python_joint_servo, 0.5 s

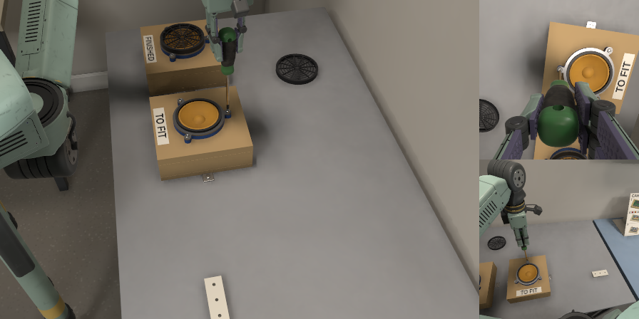R joints -55 120 60 104 52 107 46, 604 -56 263, 0 0 -100, -94 33 0, 31. Torso joints 618. Base. Camera 124 -688 873, 40 50 -77, 78 -63 0
arm.servo_j([-0.962, 2.093, 1.053, 1.814, 0.912, 1.870, 0.811])
arm.gripper.move(0.031)
torso.move(0.618)
base.move(0.000, 0.000, 0.000)

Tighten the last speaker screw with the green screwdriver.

arm.servo_j([-0.972, 2.104, 1.061, 1.811, 0.904, 1.866, -0.340])
arm.gripper.move(0.018)
